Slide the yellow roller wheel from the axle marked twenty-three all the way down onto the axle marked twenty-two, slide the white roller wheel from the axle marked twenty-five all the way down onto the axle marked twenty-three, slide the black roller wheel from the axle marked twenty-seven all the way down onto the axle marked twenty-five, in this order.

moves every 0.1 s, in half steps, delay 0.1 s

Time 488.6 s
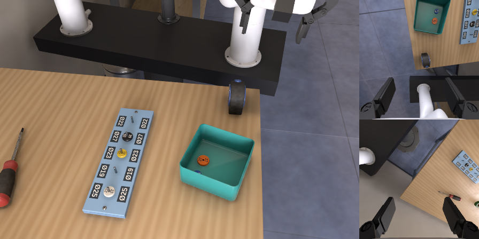C549 R428562424503600499548498412089e393528521 L541582373493600496404494526089e537530481

hold
L490504495496498501500
L472508490488496500500
L446516483481494500500
L427522476476490499500
L414532470472488501500
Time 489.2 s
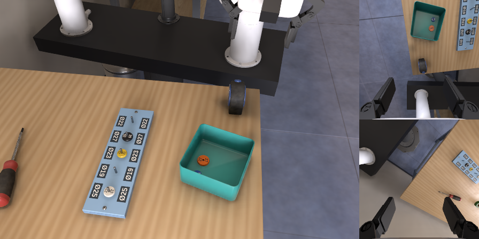C549 R428562424503600499548498412089e393528521 L534584370493599487403496524089e535531484

L404536467469488501500
L400540465469488501500e473514525
L396544465469488501500
L399546466469486501500
L403550465469486501486
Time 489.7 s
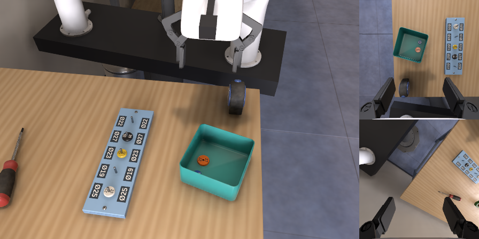C549 R428562424503600499548498412089e393528521 L510594362495593464401500514089e529534489

L403552465468488502500
L404556467467488500475e452516486
L407558467467488500500e435526485
L407562470468490502481e421538485
L414566470468488502500e409552485
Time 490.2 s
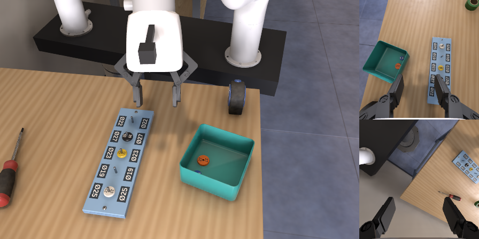C549 R428562424503600499548498412089e393528521 L484608352501579439400502501053e515539485

L415572472469488501481e400572489
L429568475471490500500
L452556481474492500500
L472538487478492503500
L481524493484494501500
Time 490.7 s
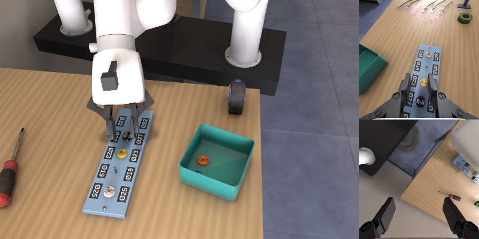C549 R428562424503600499548498412089e393528521 L469622347507565424400501492034e497554484

L490512495489496502500
hold
hold
hold
L500504500
L499520498
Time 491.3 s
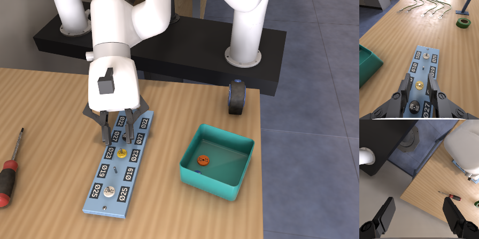C549 R428562424503600499548498412089e393528521 L467624346508560420401500490034e492561486

L499538498
L497542499
L500532500
L500516500
L500508500
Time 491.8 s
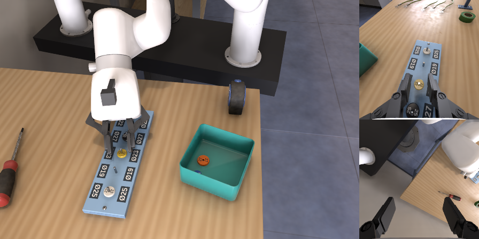C549 R428562424503600499548498412089e393528521 L467632346508560420401500490034e490564484

hold
hold
hold
L500500500500500500475
hold
hold
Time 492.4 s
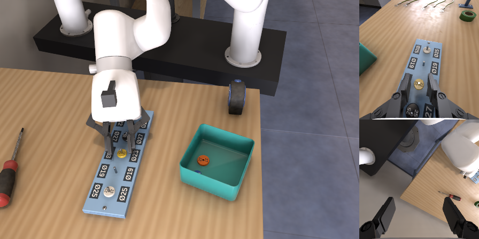C549 R428562424503600499548498412089e393528521 L467633346508560420401500490033e489564483

hold
hold
hold
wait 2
L500494500
L500486500
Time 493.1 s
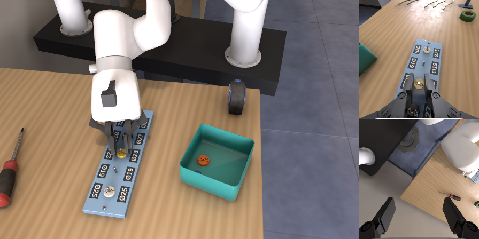C549 R428562424503600499548498412089e393528521 L467632346508560420401500490021e489564483

L500474500
L500468500
L502464499
L501462502
L502476513
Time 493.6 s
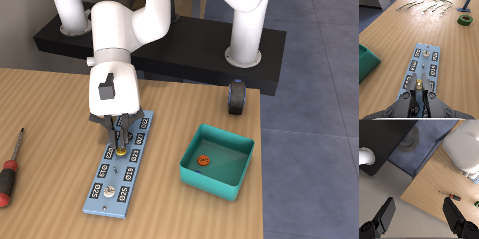C549 R428562424503600499548498412089e393528521 L467626346508560420401500490008e491562485

L500486514
hold
L503502501
hold
L500500500500500500525
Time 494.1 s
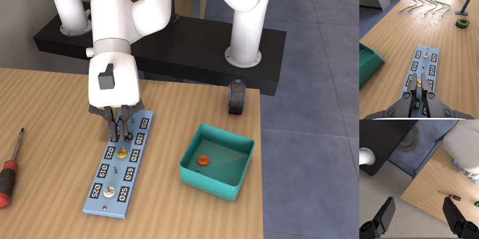C549 R428562424503600499548498412089e393528521 L467623348508560420401500490009e493560487

L501498494
L500496488
L498506489
L498520494
L498522497
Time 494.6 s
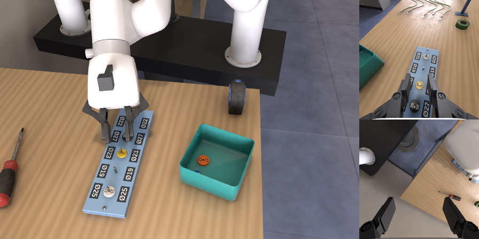C549 R428562424503600499548498412089e393528521 L467623347508560420401499490034e492561486

hold
hold
hold
L498516501
L499530503
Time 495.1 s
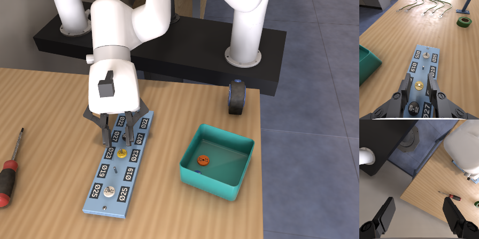C549 R428562424503600499548498412089e393528521 L467626346508560420401499490034e491561485

L499536503
L500526500
L502516499
L500508500
L500500500
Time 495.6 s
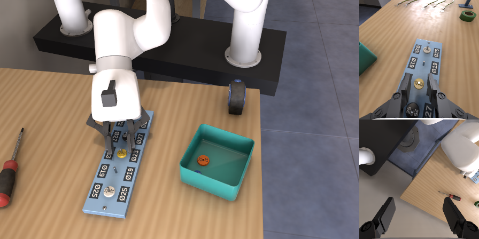C549 R428562424503600499548498412089e393528521 L467632346508560420401499490034e489564484

L500502500500500500475
hold
L500500500
hold
hold
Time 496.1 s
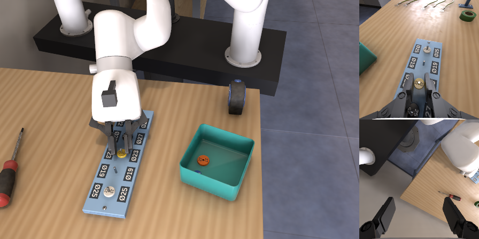C549 R428562424503600499548498412089e393528521 L467633346508560420401499490021e489564484

hold
L500494500
L500486500
L500474500
L500470500
L500466500
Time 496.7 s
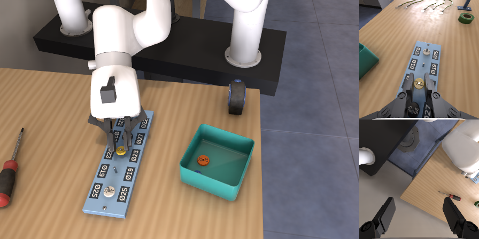C549 R428562424503600499548498412089e393528521 L467629346508560420401499490021e490563484

L499468503
L502474513
L504484531
L509492554
L511498572
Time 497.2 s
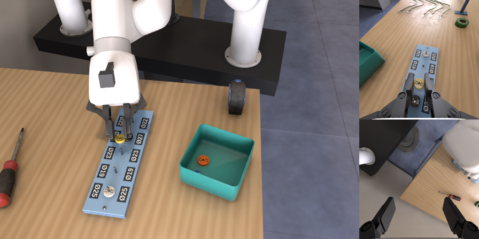C549 R428562424503600499548498412089e393528521 L468623350508560420401499490021e493560488

L510504582
L511510576501500497500
L509514561
L507516536
L504516517
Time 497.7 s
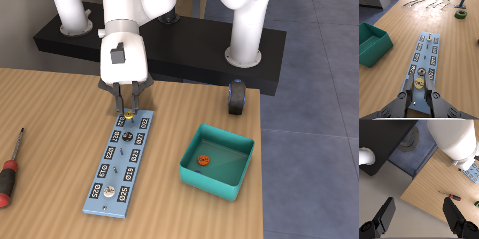C549 R428562424503600499548498412089e393528521 L470625368508560420400500490021e500562505

L500518507
hold
hold
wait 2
L500502500
hold
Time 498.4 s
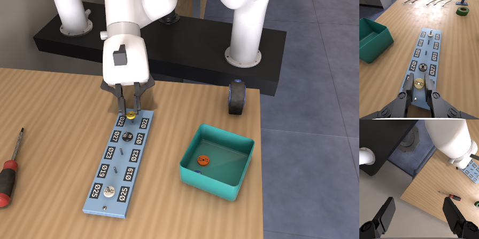C549 R428562424503600499548498412089e393528521 L470627369508560420400500490021e501563507

hold
L502500499
hold
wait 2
L500502500
L500506500
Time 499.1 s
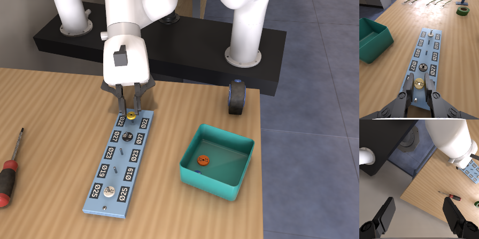C549 R428562424503600499548498412089e393528521 L470627369508560420400500490021e500563507

L500508500
L500510500
L500510500
L500512500
L500512500
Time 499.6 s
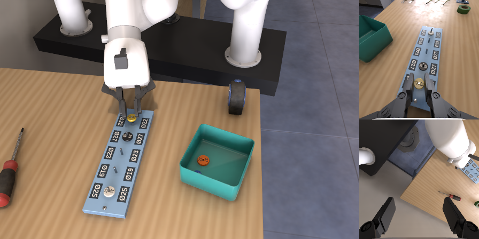C549 R428562424503600499548498412089e393528521 L470630369508560420400500490021e500563506

L500512500
L500512500
L500510500
L500508500
hold
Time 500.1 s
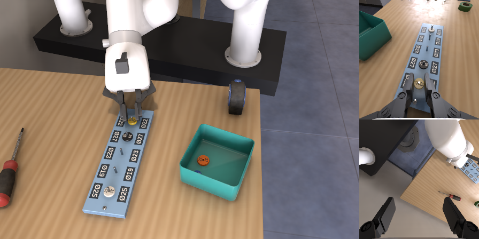C549 R428562424503600499548498412089e393528521 L470632369508560420400500490021e499564505

hold
hold
L500500500500500500513
hold
hold
hold
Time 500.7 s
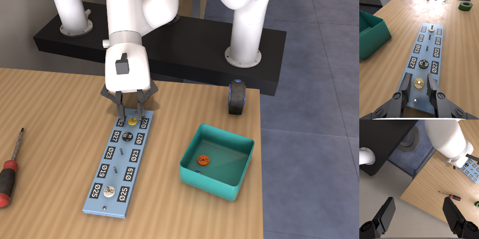C549 R428562424503600499548498412089e393528521 L470633369508560420400500490034e499564505

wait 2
L500490500
L500478500
L500466500
L498464497
L495470482
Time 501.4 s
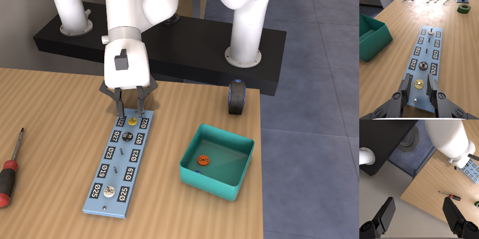C549 R428562424503600499548498412089e393528521 L470629369508560420400500490034e500563506

L495480463
L495490437498500501500
L489494417498500501500
L486498409
L485498404498500501500
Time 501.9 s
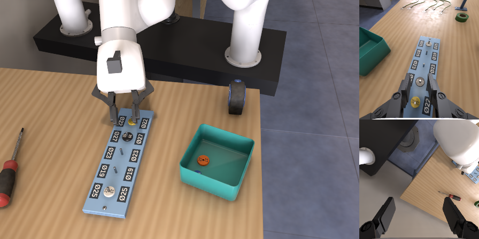C549 R428562424503600499548498412089e393528521 L469624358508560420400500490034e496561497

L488500405
L488502408
L488502408
L488506412497502499500
L490508430
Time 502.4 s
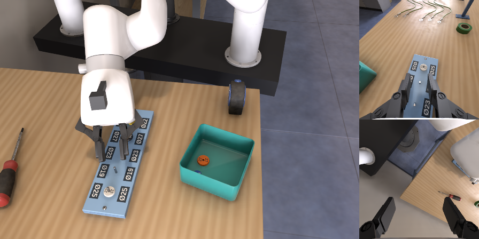C549 R428562424503600499548498412089e393528521 L465624334508559420401500490034e489563475

L491510453
L493506478
L497504492
hold
hold
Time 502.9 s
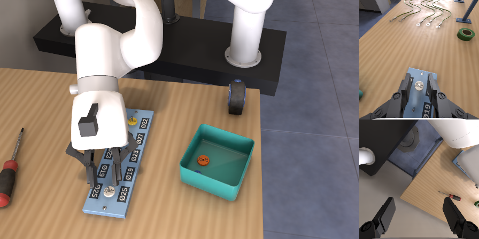C549 R428562424503600499548498412089e393528521 L464626323508558419400500490034e487566465

hold
L500516500
L500532500
L500538500
L500526500
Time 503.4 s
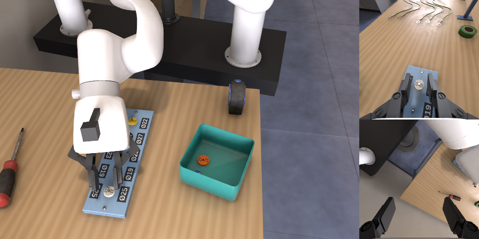C549 R428562424503600499548498412089e393528521 L464630324508558419400500491034e486567464

L500514500
L500508500
hold
L500502500500500500475
hold
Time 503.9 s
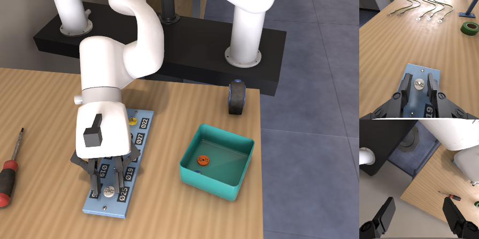C549 R428562424503600499548498412089e393528521 L464633323508558419400500490034e485569463

hold
hold
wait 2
L500494500
L500486500
L500474500
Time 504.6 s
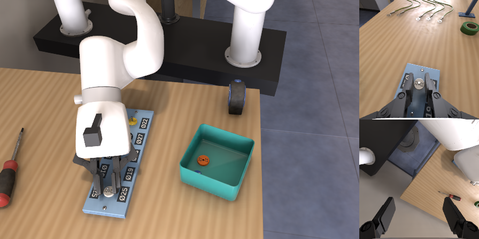C549 R428562424503600499548498412089e393528521 L464633324508558419400500491022e485569463

L500468500
L500466500
L499468503
L500474514
L504482531
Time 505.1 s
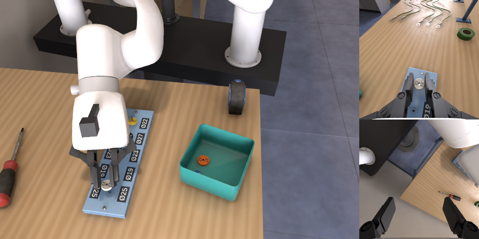C549 R428562424503600499548498412089e393528521 L464625324508558419400500491022e487566465

L509492554
L510496570
L512504581500498500500
L514512577
L511516560
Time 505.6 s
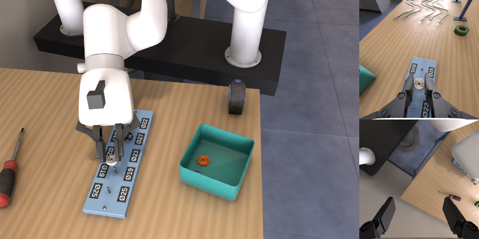C549 R428562424503600499548498412089e393528521 L466623337507558419400500491022e490562478

L507516536
L503516515
L500516507
L498512501
hold
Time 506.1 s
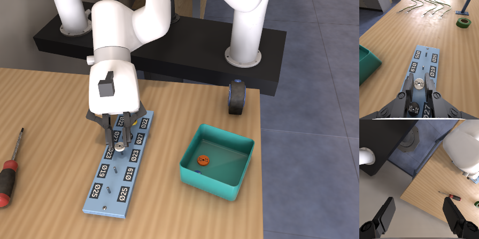C549 R428562424503600499548498412089e393528521 L467627346508558419401500490022e490563486

hold
L498500501
hold
hold
L500502500
L500506500
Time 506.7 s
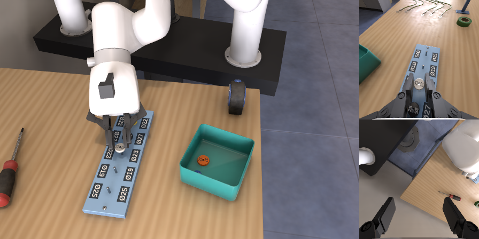C549 R428562424503600499548498412089e393528521 L467628346508558419401500490022e490563485

L501510502
L501510502
L498514501
L500514500
L500512500
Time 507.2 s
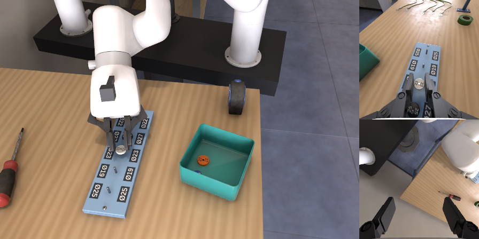C549 R428562424503600499548498412089e393528521 L467630346508558419401500490022e490564485

L500512500
L500512500
L500510500
L500506500
hold
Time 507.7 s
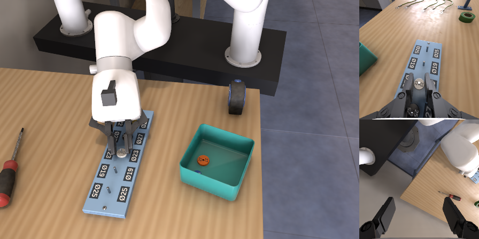C549 R428562424503600499548498412089e393528521 L467633346508558419401500490022e489565484

hold
L500502500500500500513
hold
hold
hold
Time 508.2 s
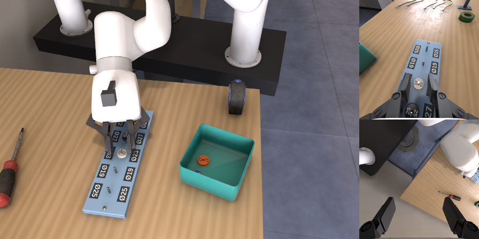C549 R428562424503600499548498412089e393528521 L467633346508558419400500490035e489565484

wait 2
L500490500
L500478500
L500462500
L499460503500500500503
L502468511
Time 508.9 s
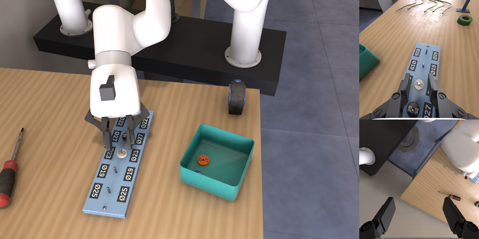C549 R428562424503600499548498412089e393528521 L467628347508558419400500490035e490564485

L501480523
L506492542
L508498552
L508508545
L505510526500500500500
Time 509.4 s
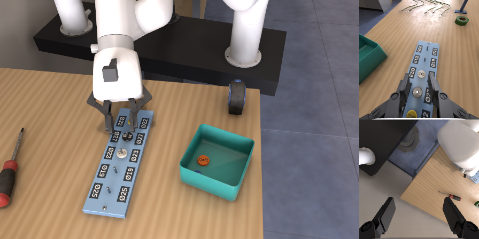C549 R428562424503600499548498412089e393528521 L468625356508558419400500490038e494562495

L503508512
L499504506
hold
hold
hold
L500516500
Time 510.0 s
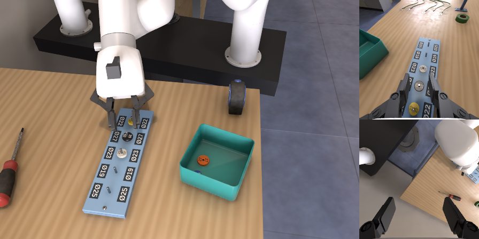C549 R428562424503600499548498412089e393528521 L469626358508558419400500490038e495563497

L501532502
L501536502
L500526500
L500514500
L498510501
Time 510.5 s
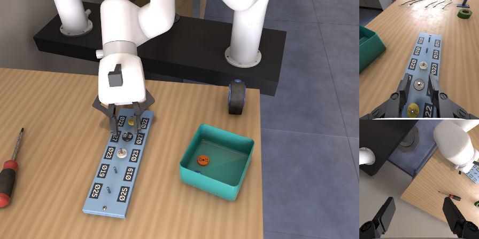C549 R428562424503600499548498412089e393528521 L469632358508558419400500490038e493565495

hold
hold
hold
L500498500501500502471
hold
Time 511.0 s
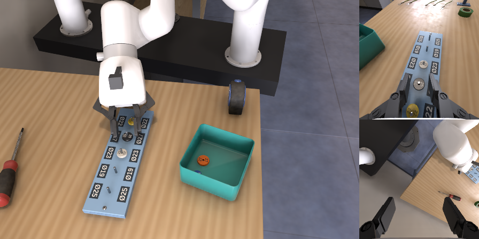C549 R428562424503600499548498412089e393528521 L469633358508558419400500490038e492565495

hold
hold
hold
hold
hold
